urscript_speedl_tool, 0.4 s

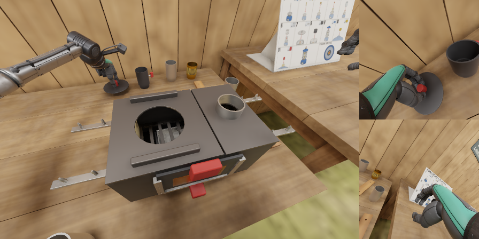R 396 118 302, -4 89 46, -5 -46 89, 26, tips 14 26 124, 24 67 126, 7 67 125, -10 40 66, -21 39 60. L -295 344 528, 2 100 1, 30 0 -95, 13, tips 15 -28 124, 25 -57 126, 6 -55 125, -10 -42 56, -22 -42 51. Base. Head -3 23. Camera 384, 2 75 66, 100 -2 0

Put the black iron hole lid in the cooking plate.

speedl(in_tool([0.000, 0.000, 0.000, 0.00, 0.00, 0.00]), a=5) # right
rq_move(185) # right
set_thumb([0.000, 0.000, 0.000]) # right
set_index([0.000, 0.000, 0.000]) # right
set_middle([0.000, 0.000, 0.000]) # right
set_ring([0.000, 0.000, 0.000]) # right
set_little([0.000, 0.000, 0.000]) # right
speedl(in_tool([0.000, 0.002, -0.016, 0.00, 0.00, 0.00]), a=5) # left
rq_move(255) # left
set_thumb([0.000, 0.000, 0.000]) # left
set_index([0.000, 0.000, 0.000]) # left
set_middle([0.000, 0.000, 0.000]) # left
set_ring([0.001, -0.003, -0.002]) # left
set_little([0.000, 0.000, 0.000]) # left
set_base([0.000, 0.000, 0.000])
set_head([0.00, 0.00])
